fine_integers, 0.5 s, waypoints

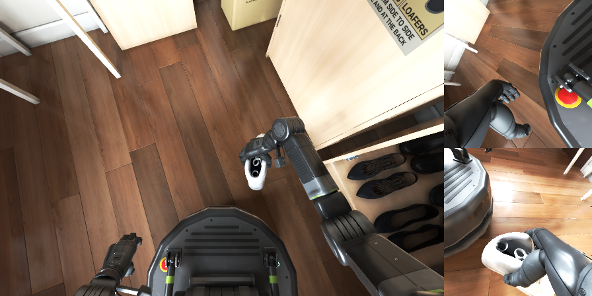R 425 -137 133, -36 -23 -90, 11 95 -29, 75, tips 18 4 125, 20 94 125, 4 94 125, -13 93 122, -27 89 109. L 112 288 169, -33 12 -94, -94 1 33, 63, tips 15 -8 124, 21 -86 125, 4 -86 125, -13 -86 122, -27 -88 110. Base. Head 0 46. Camera 313 0 869, 23 0 -97, 0 -100 0
42482,-13665,13268,-2264,-27535,3766,7499,1757,370,12474,2041,9373,12514,382,9365,12541,-1291,9306,12177,-2744,8867,10940,11240,28756,16927,20500,-21144,-4779,6301,1513,-802,12434,2096,-8600,12515,378,-8607,12512,-1261,-8649,12184,-2724,-8811,10952,0,0,0,-17,8040

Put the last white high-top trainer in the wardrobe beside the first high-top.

41829,-15764,14005,-6909,-25592,4114,6045,1835,4659,11718,2050,7028,12516,394,7774,12430,-1264,8902,12190,-2738,8813,10967,11259,28762,16915,20496,-21141,-4780,6336,1525,-778,12434,2093,-8605,12512,376,-8546,12509,-1257,-8645,12188,-2775,-9047,10867,14,-6,0,-17,8032
